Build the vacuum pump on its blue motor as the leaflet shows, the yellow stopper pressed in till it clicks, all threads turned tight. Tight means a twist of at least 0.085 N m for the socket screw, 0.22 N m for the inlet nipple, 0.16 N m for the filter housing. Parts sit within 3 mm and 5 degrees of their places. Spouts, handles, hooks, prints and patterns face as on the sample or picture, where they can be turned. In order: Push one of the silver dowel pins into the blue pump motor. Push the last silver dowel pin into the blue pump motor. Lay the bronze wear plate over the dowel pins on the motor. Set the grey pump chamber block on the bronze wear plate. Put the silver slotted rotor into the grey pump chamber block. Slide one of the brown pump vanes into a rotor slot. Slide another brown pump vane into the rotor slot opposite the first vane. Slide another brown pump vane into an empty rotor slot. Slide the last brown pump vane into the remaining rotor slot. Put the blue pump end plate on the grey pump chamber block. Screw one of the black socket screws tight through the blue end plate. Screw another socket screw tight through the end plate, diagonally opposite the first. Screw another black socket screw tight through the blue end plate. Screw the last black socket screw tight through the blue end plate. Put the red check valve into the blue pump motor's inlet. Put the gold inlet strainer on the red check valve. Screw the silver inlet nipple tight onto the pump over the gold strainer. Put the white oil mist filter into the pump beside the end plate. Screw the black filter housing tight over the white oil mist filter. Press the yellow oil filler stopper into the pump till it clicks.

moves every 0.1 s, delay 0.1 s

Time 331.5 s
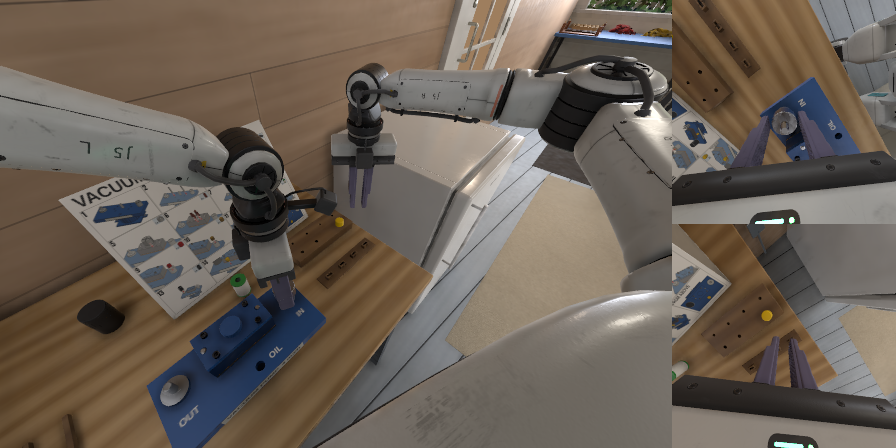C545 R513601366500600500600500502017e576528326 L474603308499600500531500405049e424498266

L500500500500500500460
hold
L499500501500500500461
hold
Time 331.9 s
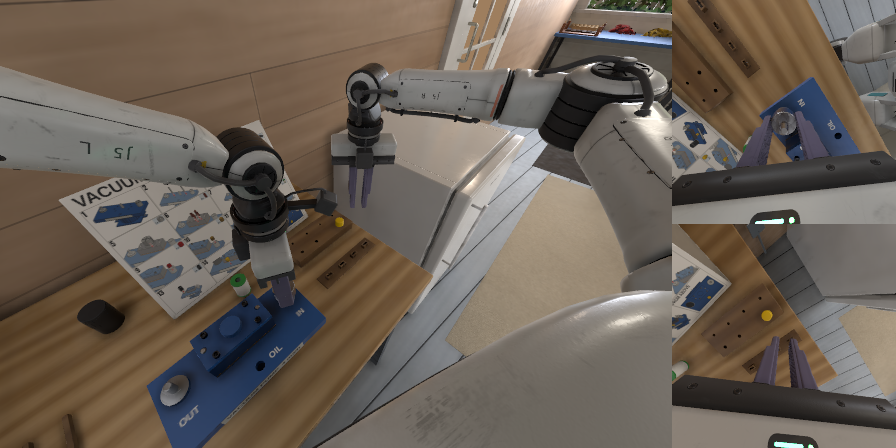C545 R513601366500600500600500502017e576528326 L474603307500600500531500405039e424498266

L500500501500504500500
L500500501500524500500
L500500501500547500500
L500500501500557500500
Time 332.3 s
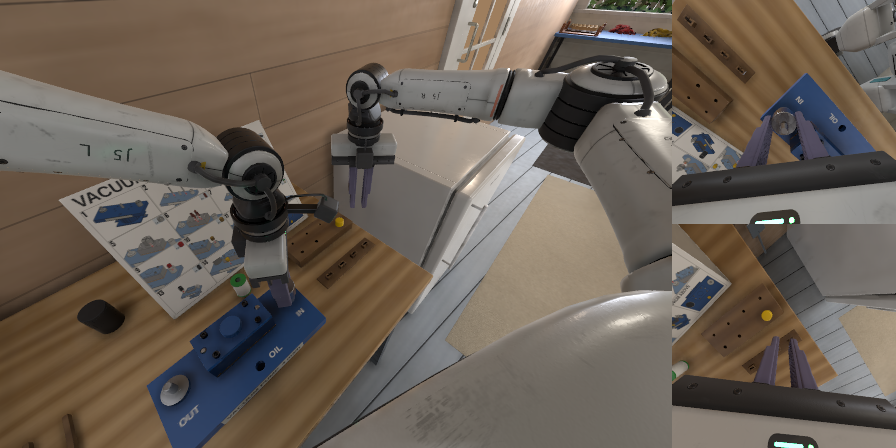C545 R513601366500600500600500502017e576528326 L474603308499600500507500400039e423499266

L500500501500559500500
L500500501500559500500
L500500501500559500500e491512502
L500500500500559499500
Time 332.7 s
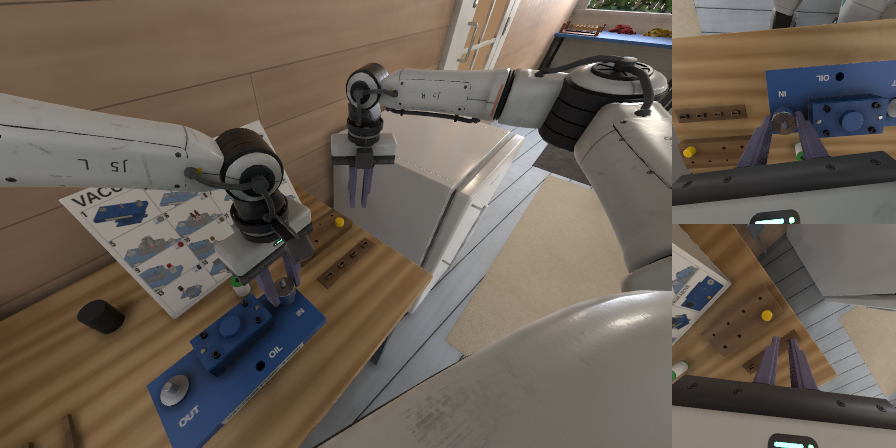C545 R513601366500600500600500502017e576528326 L474603308499600501420500440039e417507268

L500500500500559499500
L500500500500558500500
L500500500500558500500
L499500500500559500500
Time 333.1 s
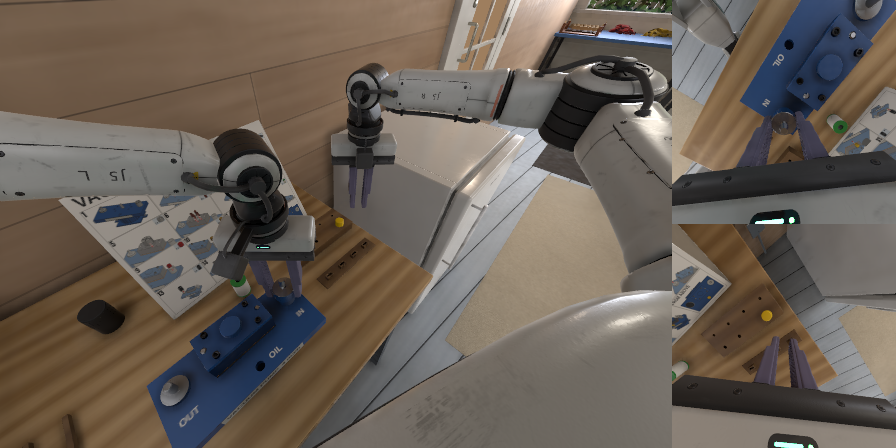C545 R513602366500600500600500502017e576528326 L475603308500600501401500512039e415511268

L499500500499559500500e495508500
L499500500499559500500
L499500500500559500500
L499500500500559500500
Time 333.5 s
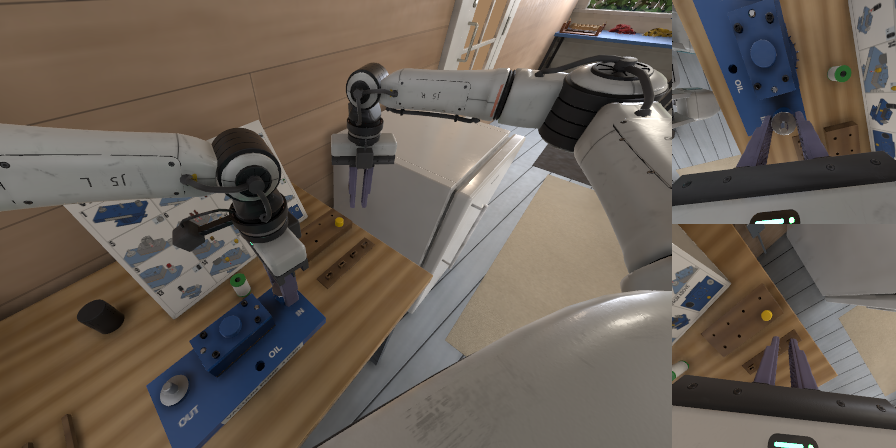C545 R513601366500600500600500502017e576528326 L475603308500600500456500590039e412517269

L499500500499559500500
L499500500499559500500
L499500501499559500500
L499500501499559500500e500505501
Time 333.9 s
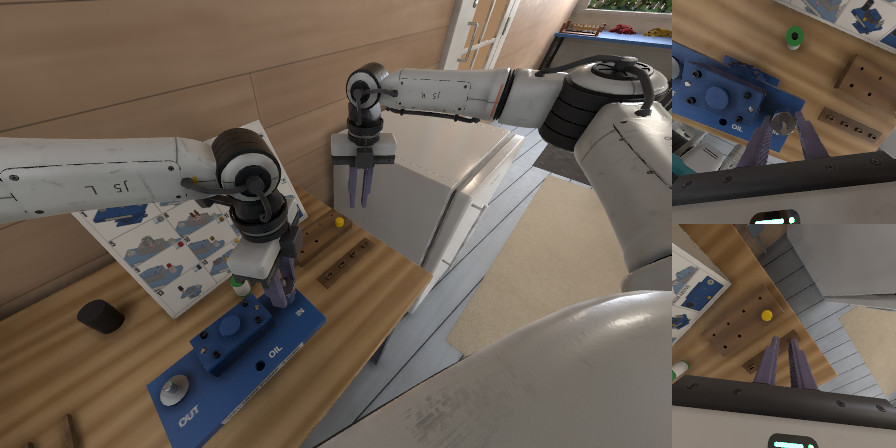C545 R513601366500600500600500502017e576528326 L475603307500600500542500591039e411521270

L499500501499558500500
L499500501500558500500
L499500501500559500500
L499500501500559500500
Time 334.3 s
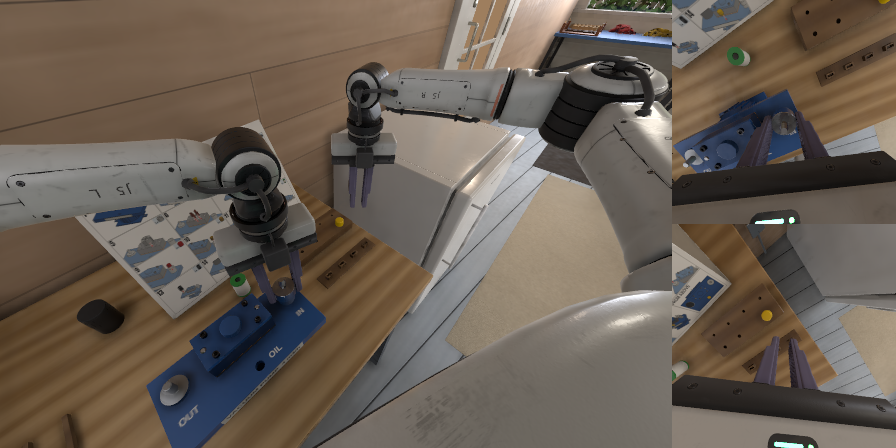C545 R513601366500600500600500502017e576528326 L474603307500600499597500526039e410524270

L499500501500559500500
L499500501500559500500
L499500501500555500500e500500500
L499500501500534500500
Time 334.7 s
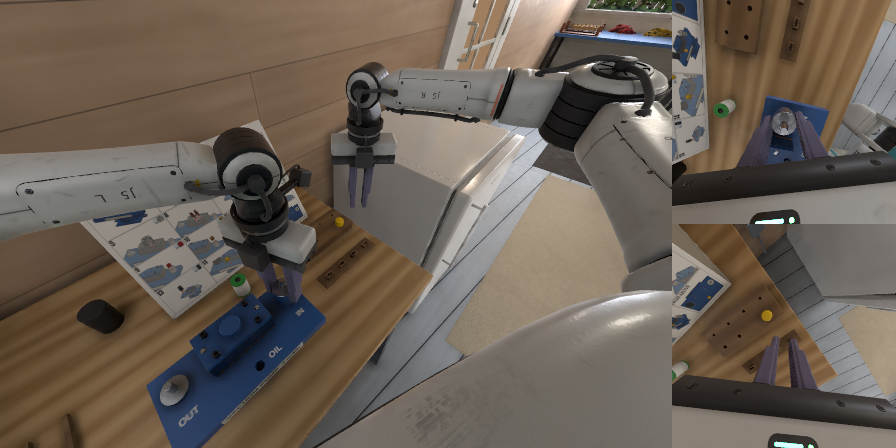C545 R513601366500600500600500502017e576528326 L474603307499600499583500444039e410526270

L500500501500512500500
L500499501500502500500
hold
L500499501500500500510
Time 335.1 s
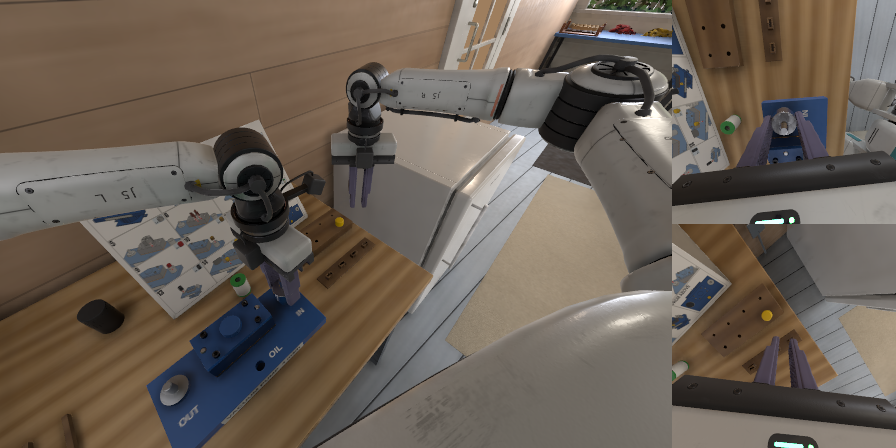C545 R513601366500600500600500502017e576528326 L474603307499600499576500435039e410526270

hold
hold
hold
hold
hold
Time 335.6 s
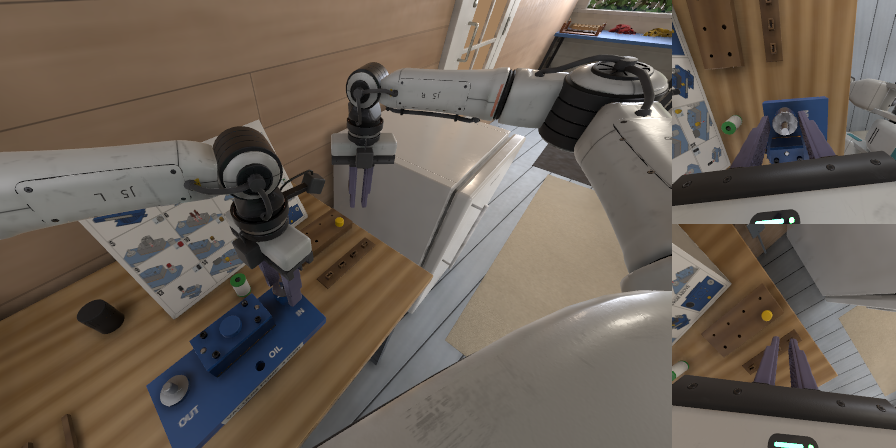C545 R513601366500600500600500502017e576528326 L474603308499600500576500435049e410526270

L500501500500496500500
L500501500500478500500
L500500500500459500500
L500499500500449500500
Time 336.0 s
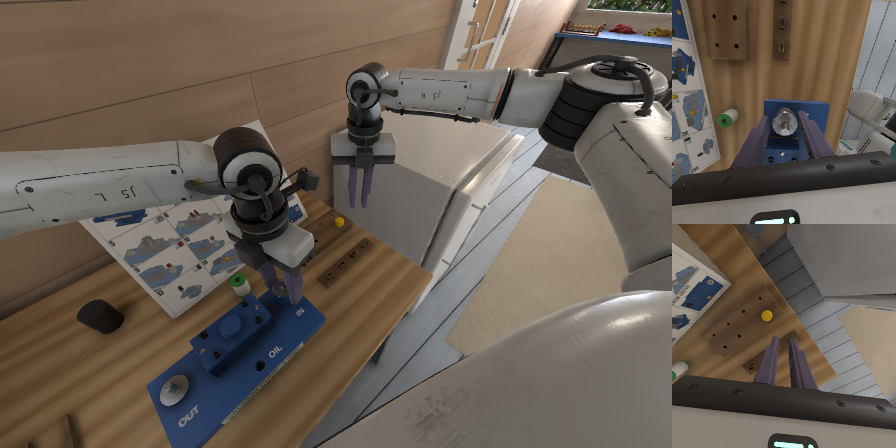C545 R513601366500600500600500502017e576528326 L474603308500600499592500462049e411525270

L500500500500448500500
L500500499500448500500
L500500499500447500500
L500500500500447500500
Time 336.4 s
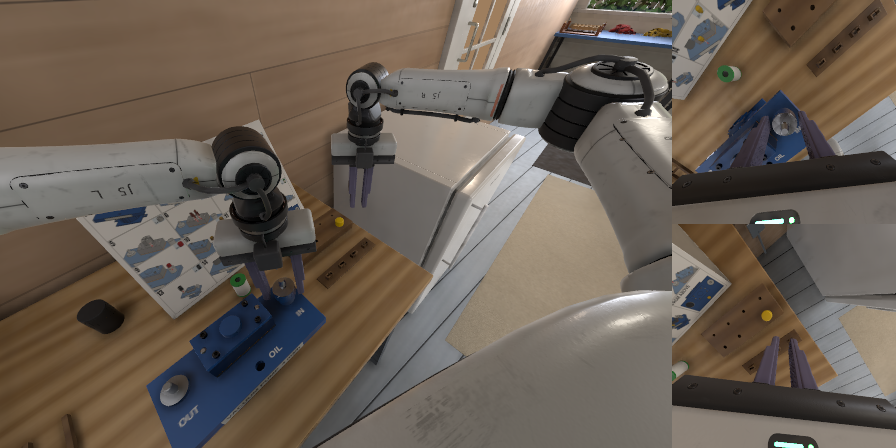C545 R513601366500600500600500502017e576528326 L474603308500600499592500539049e411524270

L500500500500448500500e501492499
L501500500500448500500
L501500500500448500500
L500500500500448500500
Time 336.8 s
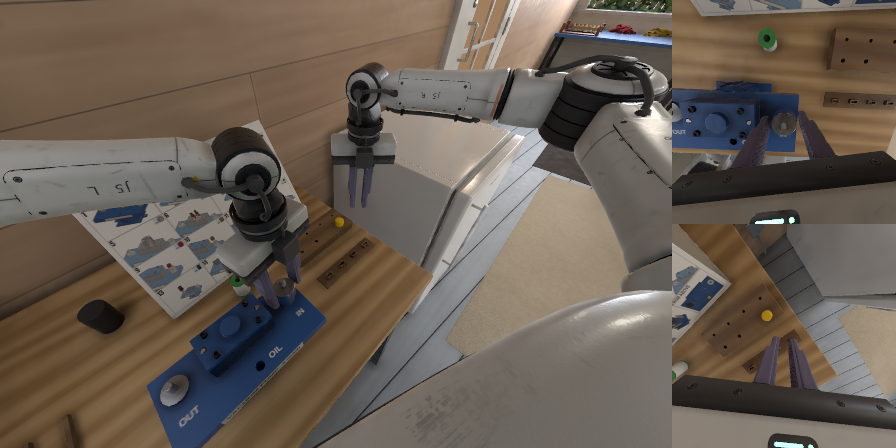C545 R513601366500600500600500502017e576528326 L474603307500600499547501588049e411522270

L500500501500448500500
L500500500500447500500e503490499
L500500500500447500500
L500500500500448500500
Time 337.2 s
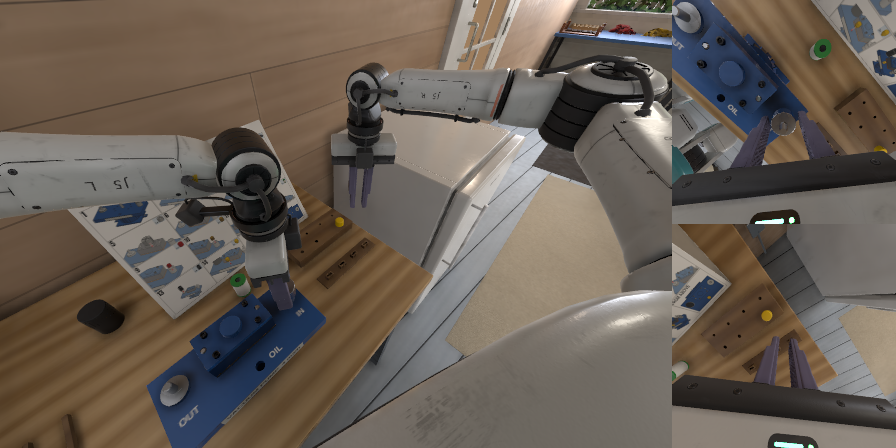C545 R513601366500600500600500502017e576528326 L474603308500600500461500592049e412517269

L500500500500452500500
L500500500500470500500
L500500500500489500500
hold
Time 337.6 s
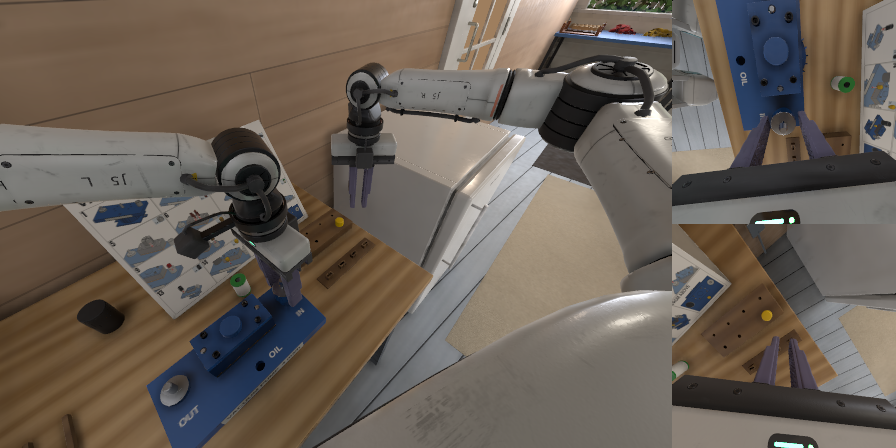C545 R513601366500600500600500502017e576528326 L474603308501600500424501565049e413516269

hold
L500500500500500500460
L500500500500500500460
L500500500500500500460
hold
L499500501500500500461
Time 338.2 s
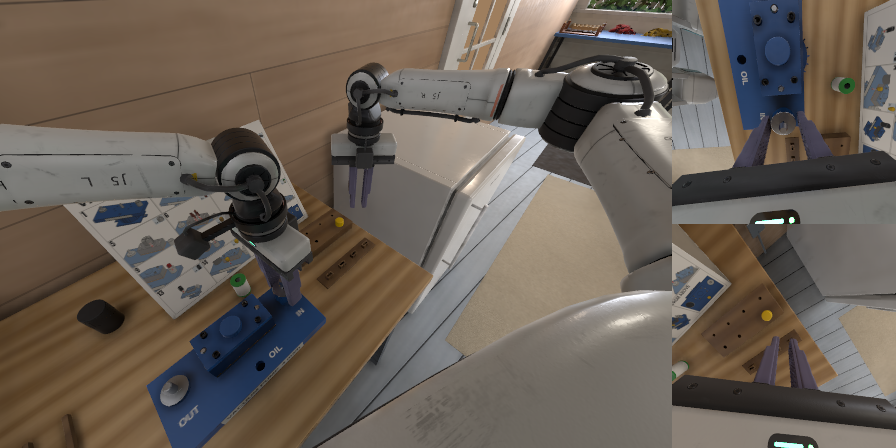C545 R513601366500600500600500502017e576528326 L475603308501600500424501565039e413516269

hold
L499500500500504500500
L499500500500523500500
L499500500500544500500
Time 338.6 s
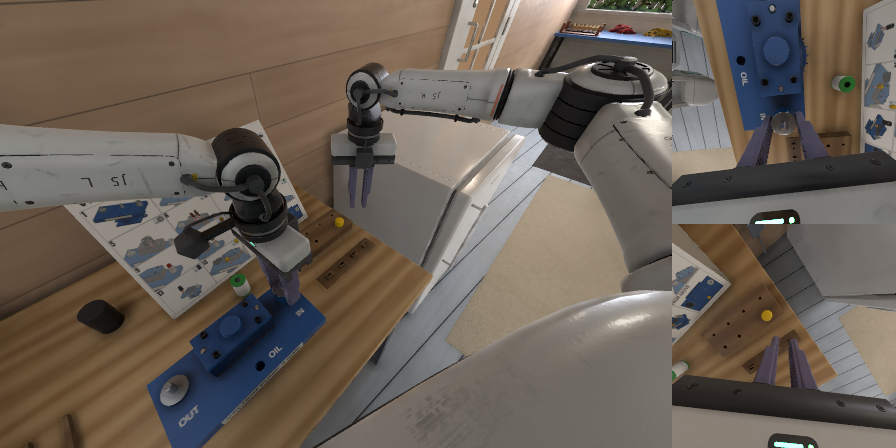C545 R513601366500600500600500502017e576528326 L475603308501600500428501570039e413516269

L499500500500553500500
L499500501500555500500e498505500
L499500501500555500500
L499500501500555500500
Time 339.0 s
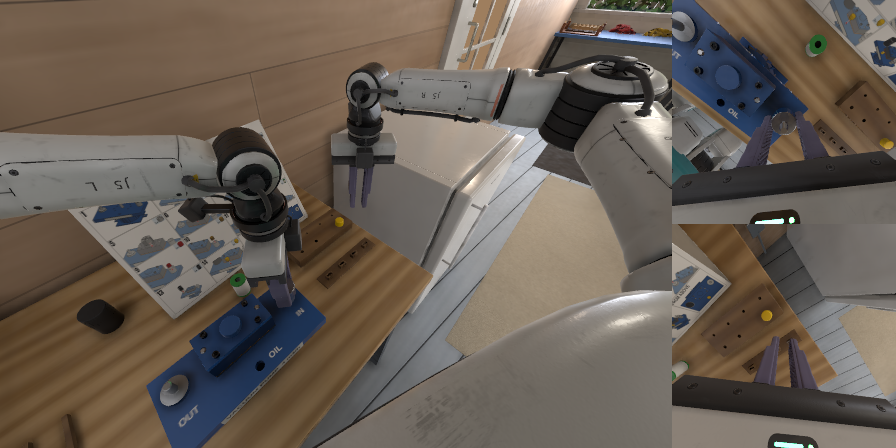C545 R513601366500600500600500502017e576528326 L475603308500600499509501600039e412519270

L499500501500555499500
L499500501500555499500
L499500501500555500500
L499500501501555500500e499502500
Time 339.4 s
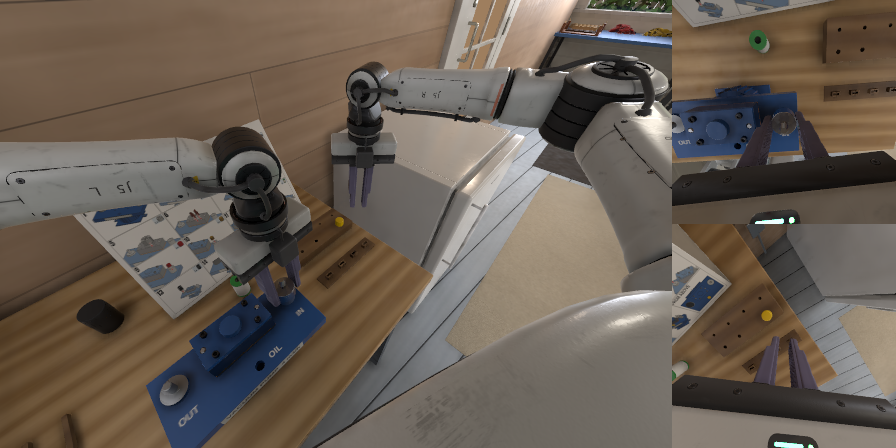C545 R513601366500600500600500502017e576528326 L475603307500600499579501561039e411523270

L499500501501555500500
L499500501500555500500
L499500501500555500500
L499500501500554499500
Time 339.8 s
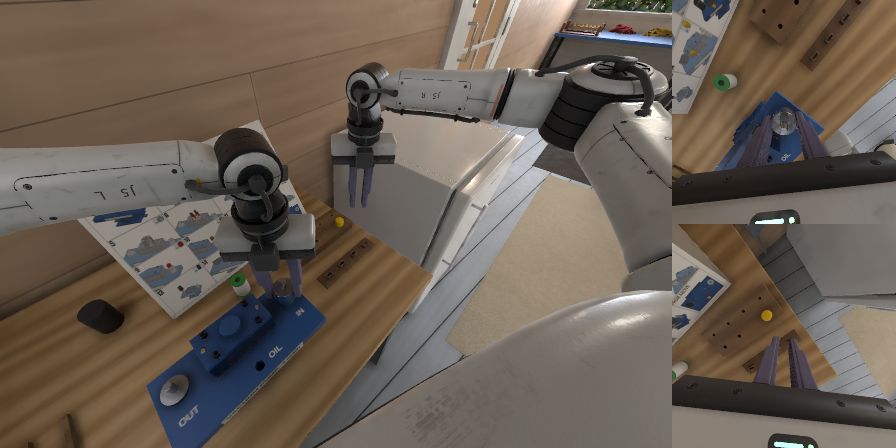C545 R513601366500600500600500502017e576528326 L474603308500600499599500485040e411525270

L499500500500547500500
L499500500500537500500
L499500500500526500500
L499500501500519500500
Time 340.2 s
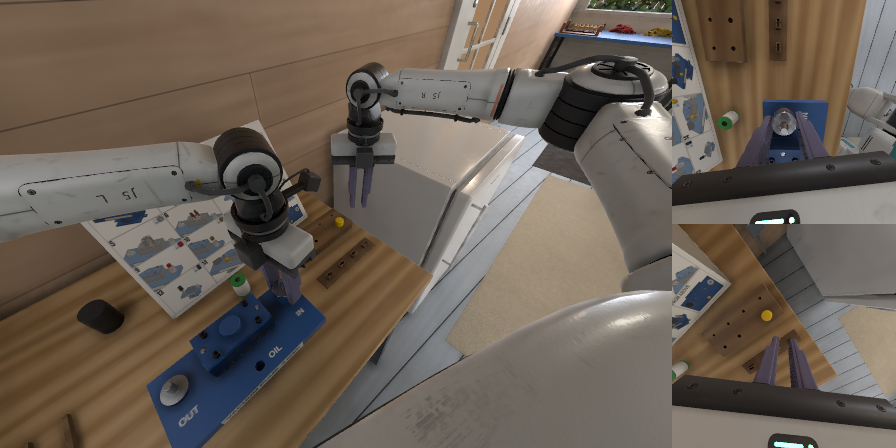C545 R512601366500600500600500502017e576528326 L474603308500600499577500437040e410527270

L499500500500511500500
hold
hold
L499500500501502500510
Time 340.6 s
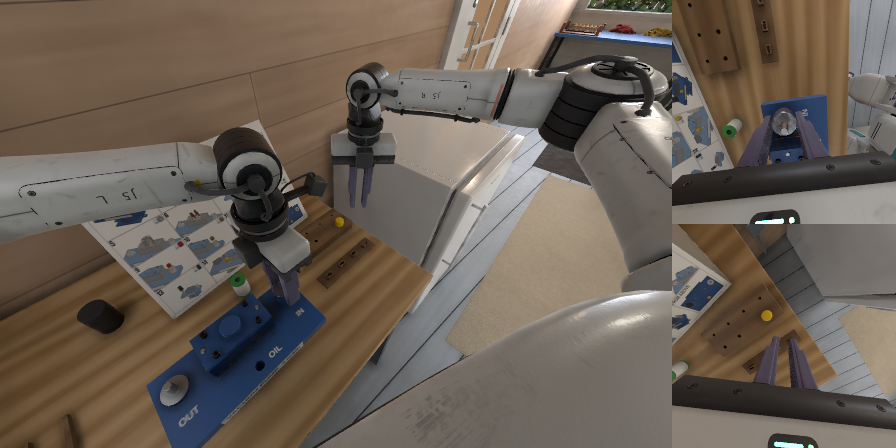C545 R512601366500600500600500502017e576528326 L474603308500600499571499430039e410527270

hold
L499500501500501501500
hold
L500500500
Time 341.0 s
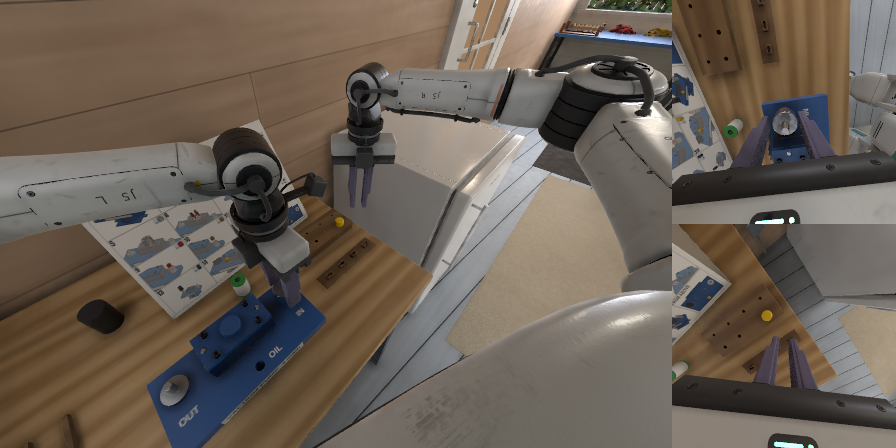C545 R513601366500600500600500502017e576528326 L474603308499600500571500429049e410527270

hold
hold
hold
L501491500
L500482500
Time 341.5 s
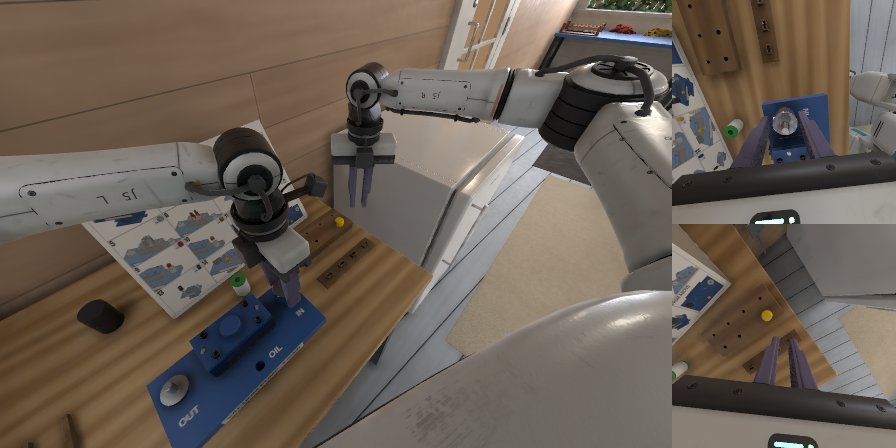C545 R513601366500600500600500502017e576528326 L474603308499600499570500429049e410527270

L500477500
L498476501500497500500
L491476505499489501500
L481478509497479501500e497485495
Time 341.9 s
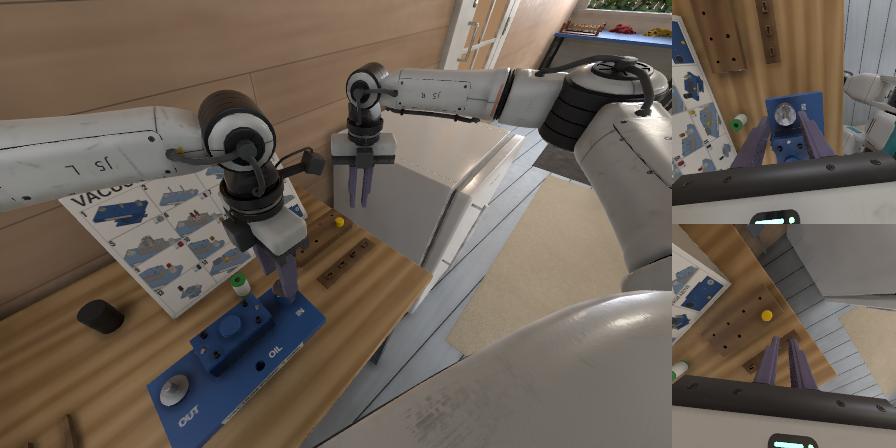C545 R513601366500600500600500502017e576528326 L473591309499600499575501434049e410521269

L472490514496467502500
L465505518495459502500
L463518519494456502500
L464525519494457501500
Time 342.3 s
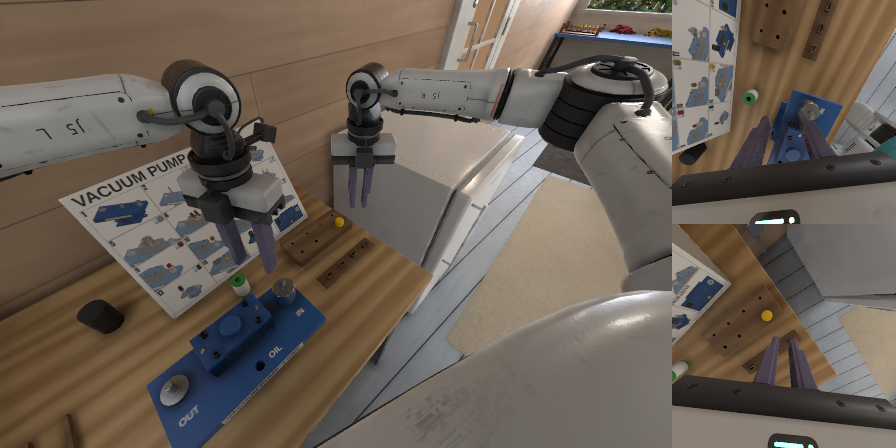C545 R513601366500600500600500502017e576528326 L459592316499600491599500485049e408521268

L467530518495460500500
L471534516496463500500
L477535513497471500500
L484532510498479499500
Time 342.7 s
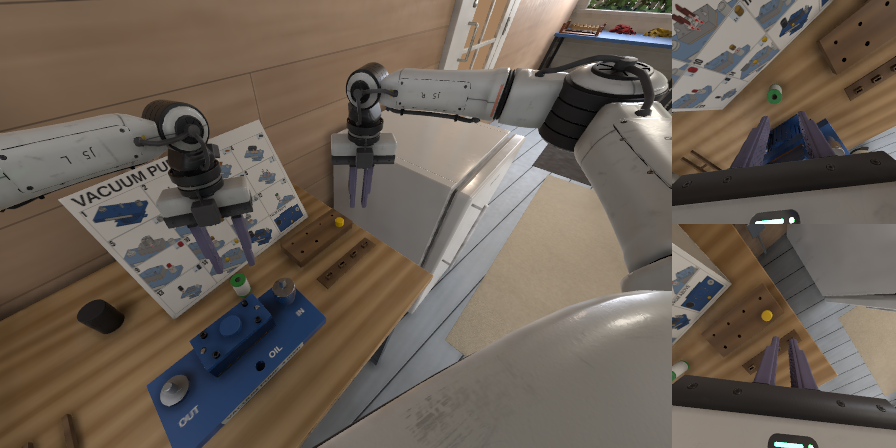C545 R513601366500600500600500502017e576528326 L447604322505599485594500535049e406528268

L490525506499488500500
L495518503500494500500
L499509501
hold
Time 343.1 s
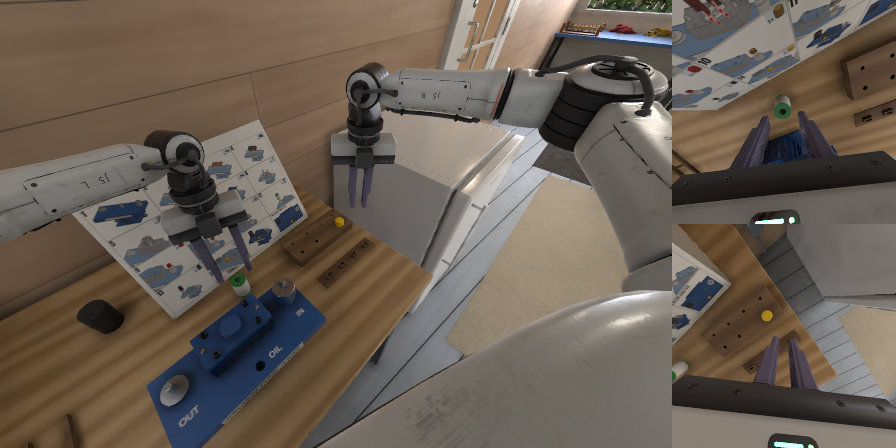C545 R513601366500600500600500502017e576528326 L443614324509598484587500550049e405535268

L500500501
hold
L500501500
L500509500
L499517501
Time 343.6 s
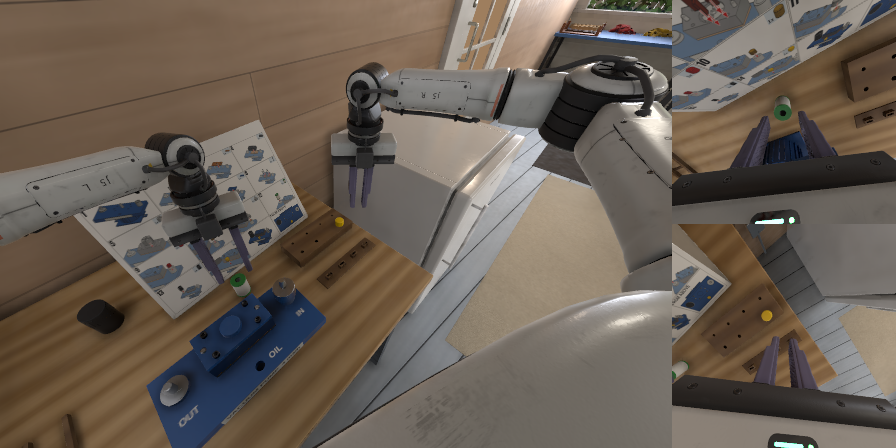C545 R513601366500600500600500502017e576528326 L443616325509598485587500550049e405536268

L499520501
L499519500
L500516500
L500514500
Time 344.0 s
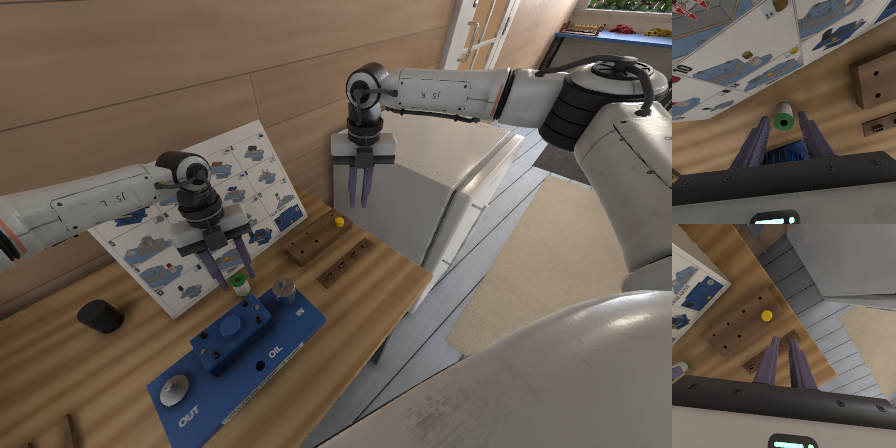C545 R513601366500600500600500502017e576528326 L443623325509598484587500550049e406540269

L500508500
hold
L500500500
hold
L500500500500500500481
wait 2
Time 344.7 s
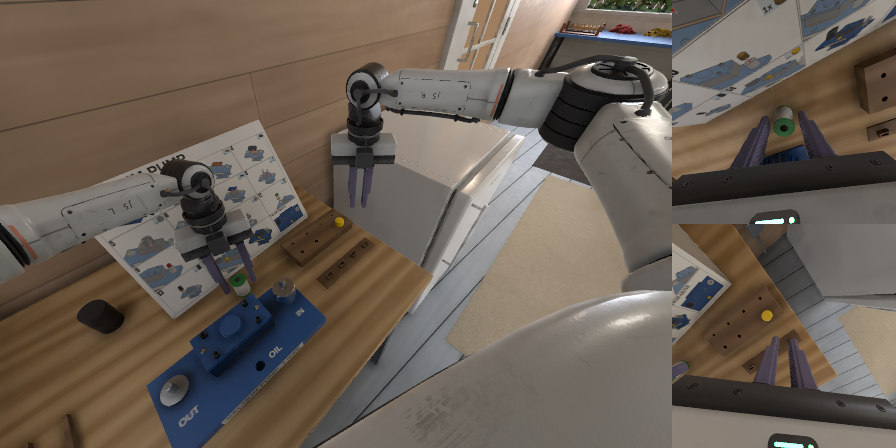C545 R513601366500600500600500502017e576528326 L443626325509598485587500550049e407542269

hold
hold
L500500500500500500496
L500498500
L499489499
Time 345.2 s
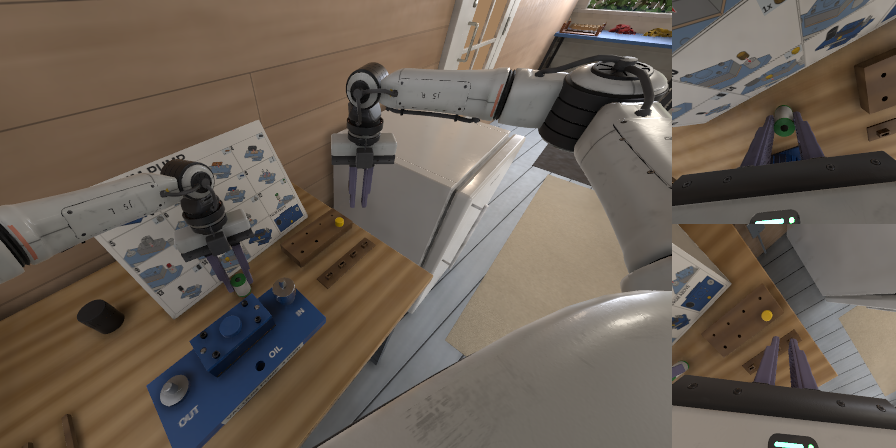C545 R513601366500600500600500502017e576528326 L443626325509598485587500550032e407542269

L498479497e494483497
Re500500500 L495469490500501500500e486478492
L491464482500503500500e480477487
L487464474500504500500
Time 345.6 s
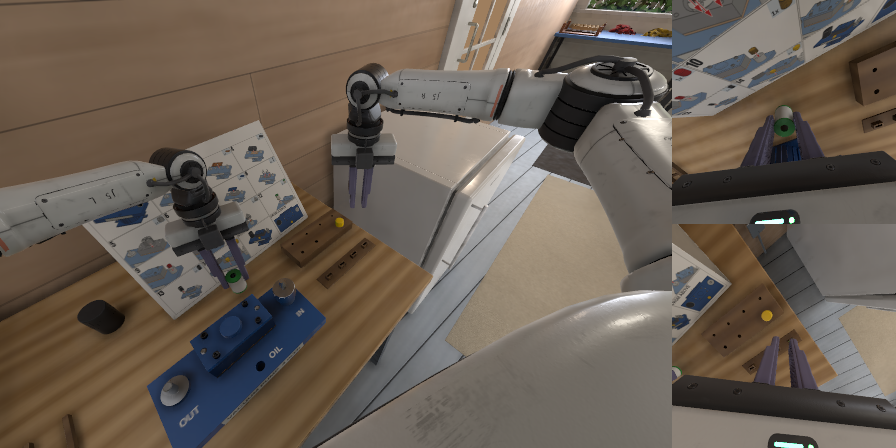C545 R512602366500600500600500502017e576528326 L442618323509599485587500549032e403536267

L486466467499505500500
L488470460499505500500
L490474457499506500500
L492478454499506500500
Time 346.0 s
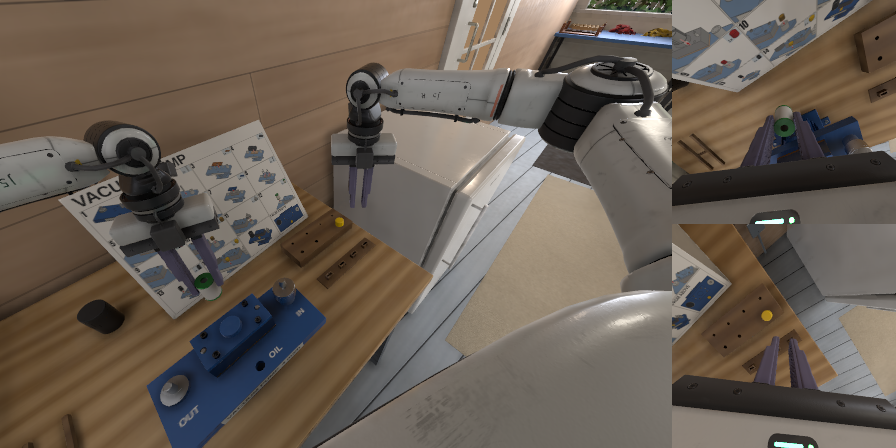C545 R513601366500600500600500502017e576528326 L436602307507599485591500542032e388525253

L496482453499507500500
L500485452499507500500
L503487451498507500500e485490473
L506491455498506499500
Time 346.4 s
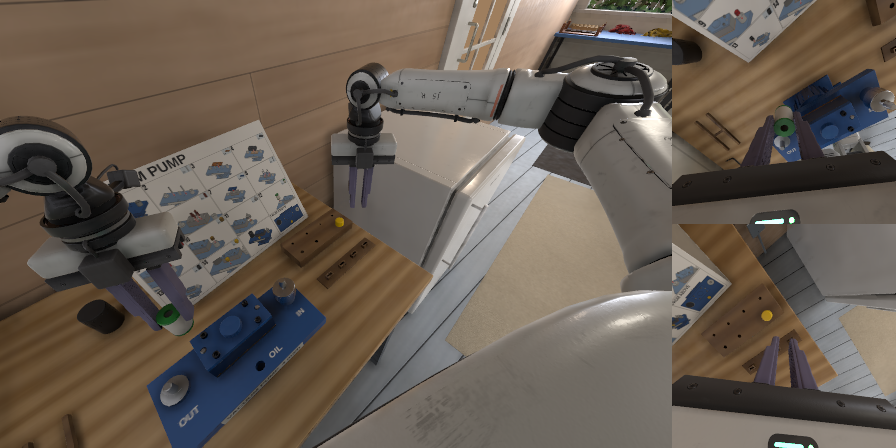C545 R513601366500600500600500502017e576528326 L434595289505599485594500534032e381522243

L508495462499505499500
L508499473499503500500
L506501482499502500500
L504501491
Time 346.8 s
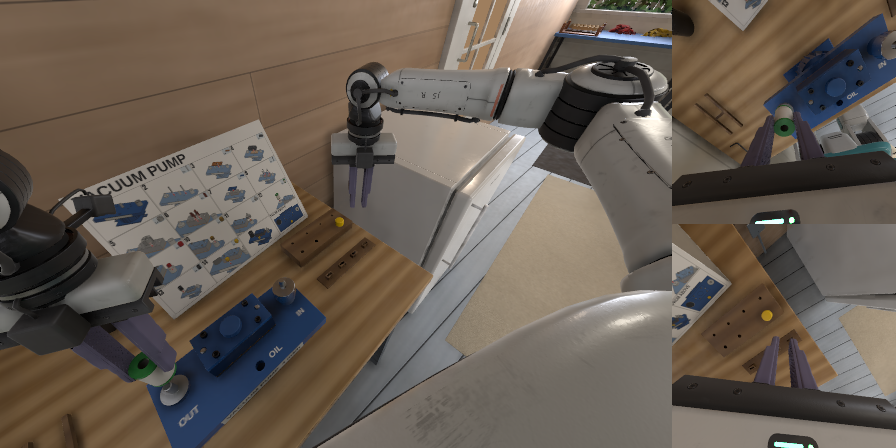C545 R513601366500600500600500502017e576528326 L437592272504599484596500527032e377520235

L501501497499501500500
hold
hold
hold
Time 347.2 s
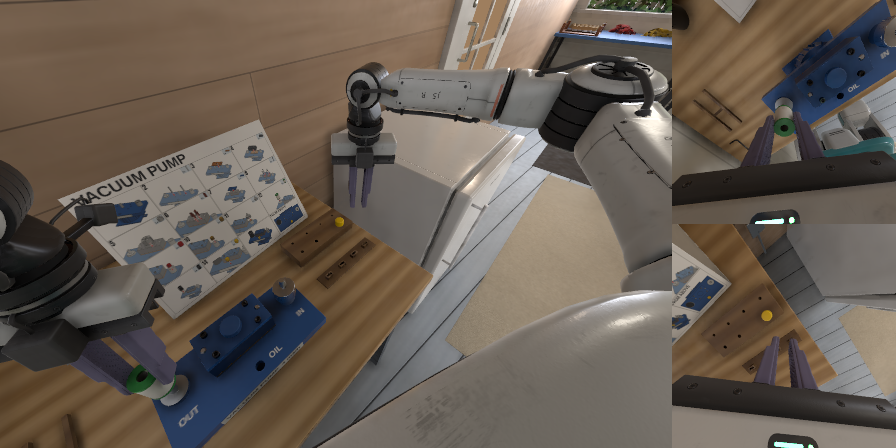C545 R513601366500600500600500502017e576528326 L438592270504598483597500526032e377520235

L500502500
L501504500
L501505500
L500505500
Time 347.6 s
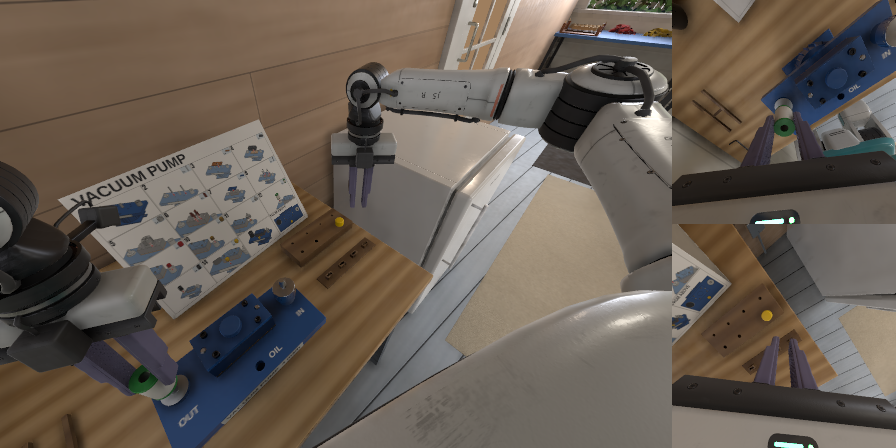C545 R513601366500600500600500502017e576528326 L438594270504598483597500526032e377521235

L500505500
L500505500
L500505500
L500506500
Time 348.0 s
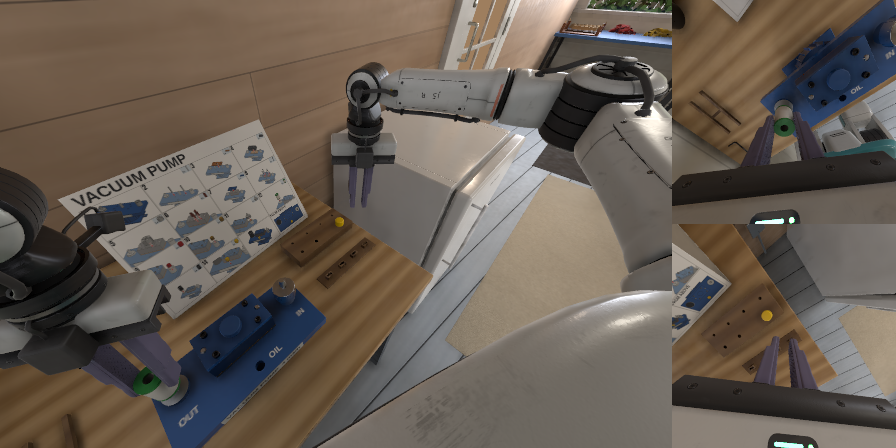C545 R513601366500600500600500502017e576528326 L438596270504598483597500526032e377522235

L500506500
L500505500
L500505500
L500505500
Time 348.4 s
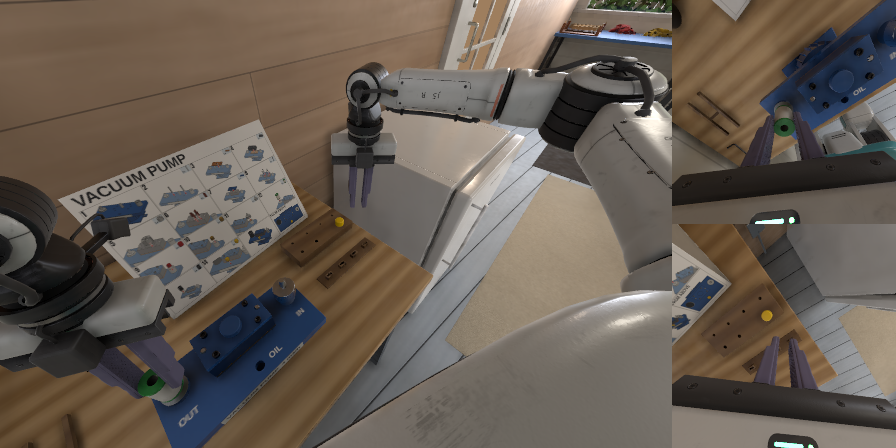C545 R513601366500600500600500502017e576528326 L438599270504598483597500526032e376523236

L500505500
L500505500
hold
hold
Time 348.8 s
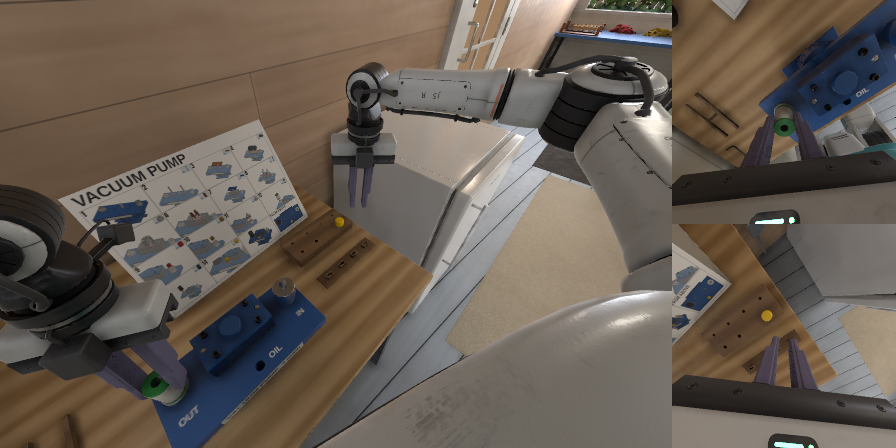C545 R513601366500600500600500502017e576528326 L438600270504598483597500526032e376524236

L500500500
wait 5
L500500500500500500532
hold
hold
hold
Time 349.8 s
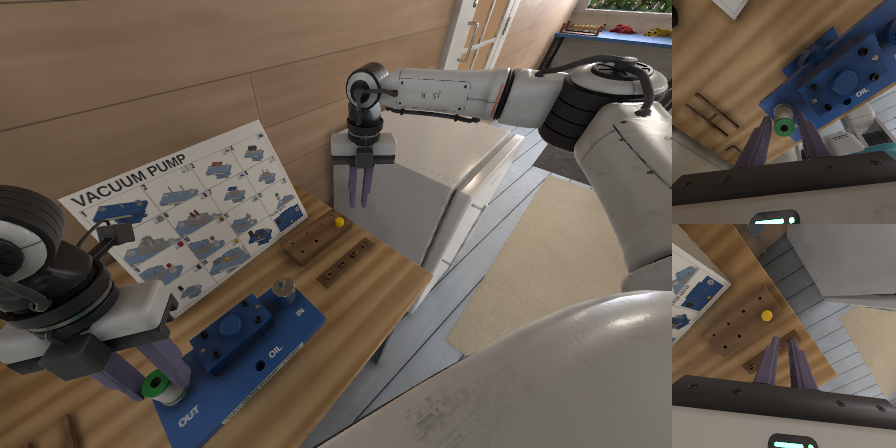C545 R513601366500600500600500502017e576528326 L438600270504598483597500526054e376524236

hold
hold
L500495501
L499485501500499500500
L496477505501496500500
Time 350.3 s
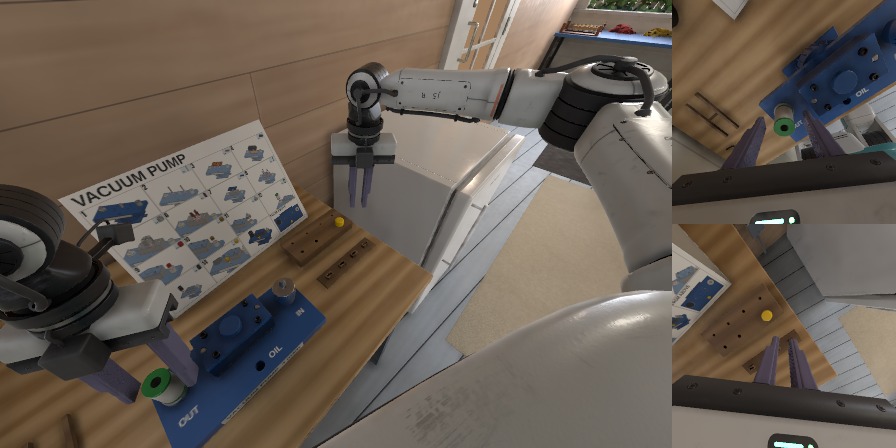C545 R513601366500600500600500502017e576528326 L438599271504598483597500526064e376523235

L490472512501492500500
L481472520501486500500
L472475528502480501500
L465481532503475502500e498492491
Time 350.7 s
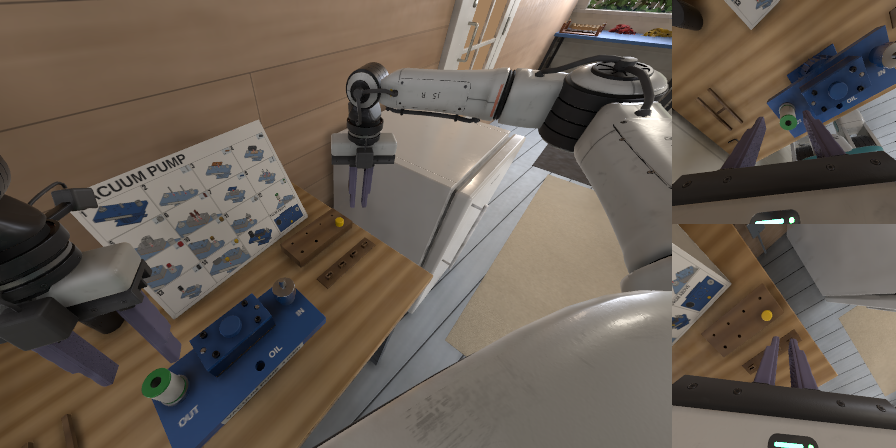C545 R513601366500600500600500502017e576528326 L432587277507599486591500541064e375519232

L460487533503472503500e498494492
L457494532503472503500e498498494
L455499530503472503500e498500495
L453504527503471504500
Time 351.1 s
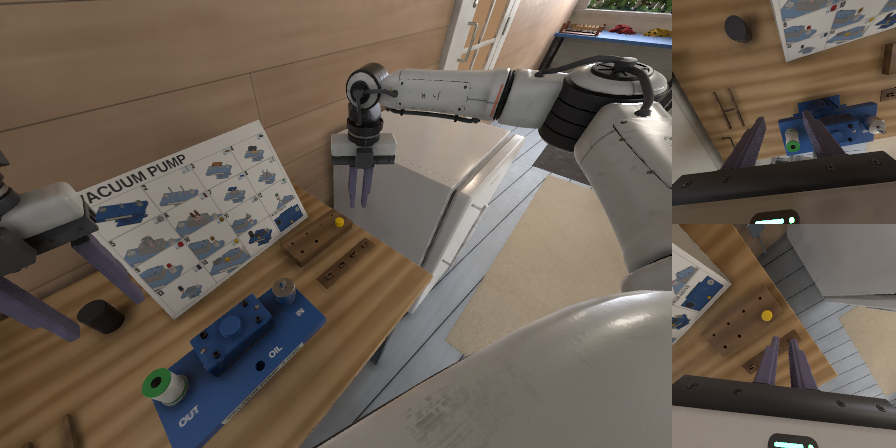C545 R513601366500600500600500502017e576528326 L414582291508599493567500574064e375518229

L452508524503471504500
L452515521502472504500
L453520518501474504500
L456527514501476504500
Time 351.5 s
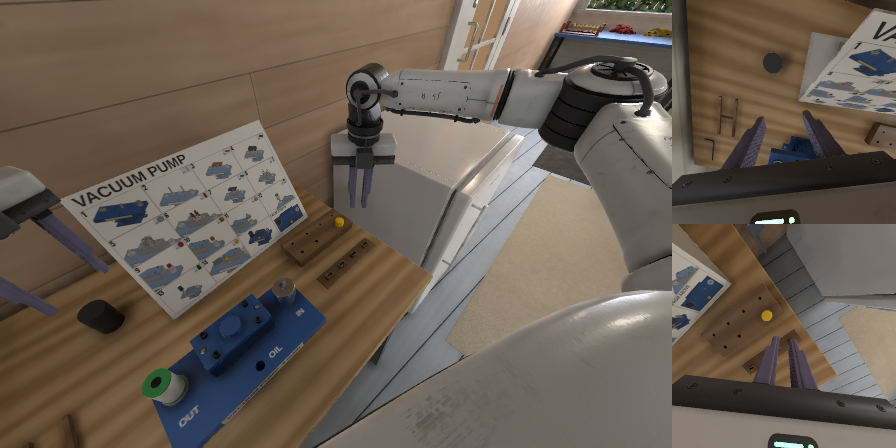C545 R513601366500600500600500502017e576528326 L394587301505600498530500595064e374521230

L460534511501479504500
L468539507501484503500
L479540504501489502500
L488535502501494501500e500510504
